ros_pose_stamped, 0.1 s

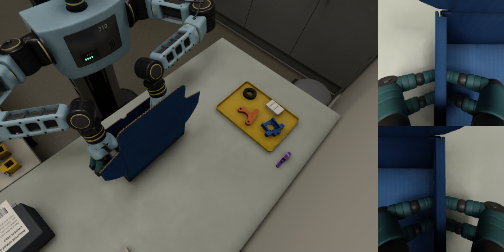R 501 -211 12, 39 -3 -92, 6 -100 5, 7, tips 19 -15 106, 19 8 105, -19 7 106, -19 -17 107. L 488 32 10, 40 3 -92, 7 -100 -1, 3, tips 19 10 107, 19 -10 108, -19 -10 107, -19 9 108. Base. Camera 831 -254 739, -34 38 -86, 68 73 6
right_pose: {position: {x: 0.5007, y: -0.2111, z: 0.0125}, orientation: {x: 0.979, y: 0.036, z: 0.199, w: 0.020}}
right_gripper: {position: 0.0066}
right_thumb: {thumb_x: 0.0186, thumb_y: -0.0150, thumb_z: 0.1064}
right_index: {index_x: 0.0186, index_y: 0.0078, index_z: 0.1055}
right_middle: {middle_x: -0.0186, middle_y: 0.0074, middle_z: 0.1056}
right_ring: {ring_x: -0.0186, ring_y: -0.0168, ring_z: 0.1068}
left_pose: {position: {x: 0.4876, y: 0.0318, z: 0.0097}, orientation: {x: -0.978, y: -0.031, z: -0.205, w: 0.010}}
left_gripper: {position: 0.0032}
left_thumb: {thumb_x: 0.0186, thumb_y: 0.0095, thumb_z: 0.1074}
left_index: {index_x: 0.0186, index_y: -0.0098, index_z: 0.1081}
left_middle: {middle_x: -0.0186, middle_y: -0.0098, middle_z: 0.1072}
left_ring: {ring_x: -0.0186, ring_y: 0.0094, ring_z: 0.1081}
base: {forward: 0.0000, left: 0.0000, turn_left: 0.000}

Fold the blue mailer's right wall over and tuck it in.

right_pose: {position: {x: 0.5017, y: -0.2086, z: 0.0029}, orientation: {x: 0.977, y: 0.040, z: 0.207, w: 0.037}}
right_gripper: {position: 0.0000}
right_thumb: {thumb_x: 0.0185, thumb_y: -0.0094, thumb_z: 0.1020}
right_index: {index_x: 0.0186, index_y: -0.0021, index_z: 0.0975}
right_middle: {middle_x: -0.0186, middle_y: -0.0025, middle_z: 0.0977}
right_ring: {ring_x: -0.0186, ring_y: -0.0067, ring_z: 0.0981}
left_pose: {position: {x: 0.4881, y: 0.0317, z: 0.0059}, orientation: {x: -0.978, y: -0.026, z: -0.208, w: 0.009}}
left_gripper: {position: 0.0000}
left_thumb: {thumb_x: 0.0186, thumb_y: 0.0015, thumb_z: 0.1022}
left_index: {index_x: 0.0186, index_y: 0.0035, index_z: 0.0977}
left_middle: {middle_x: -0.0186, middle_y: 0.0039, middle_z: 0.0935}
left_ring: {ring_x: -0.0186, ring_y: -0.0039, ring_z: 0.0978}
